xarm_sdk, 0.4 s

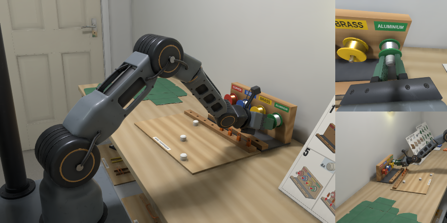R 735 103 886, 95 -5 -32, 4 -97 26, 21. Base. Camera -4 -639 1314, 40 84 -37, 90 -43 2
arm.set_servo_cartesian([734.7, 103.4, 885.8, 141.3, -65.6, 38.4])
arm.set_gripper_position(186)
base.move(0.0, 0.0, 0.0)

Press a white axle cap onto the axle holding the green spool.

arm.set_servo_cartesian([728.2, 103.6, 885.6, 141.5, -65.5, 38.2])
arm.set_gripper_position(2)
